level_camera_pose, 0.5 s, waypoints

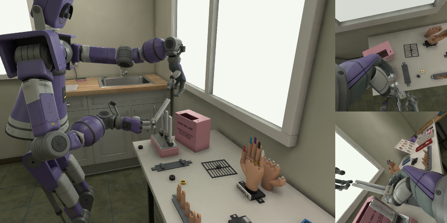R -72 396 982, 81 18 56, 56 0 -83, 27, tips 16 27 124, 23 68 125, 6 69 124, -10 43 56. L 27 263 1049, -39 75 -54, -63 -64 -43, 42, tips 15 -18 124, 24 -75 125, 6 -75 125, -10 -41 66. Base. Camera 607, 0 33 94, 100 0 0
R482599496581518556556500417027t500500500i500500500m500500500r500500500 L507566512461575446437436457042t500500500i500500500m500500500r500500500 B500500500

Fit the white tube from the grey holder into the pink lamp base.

R482599496581518556556500417013t501516496i499490498m500496499 L502575510459572444439433458029t500493500i500507500m500509500
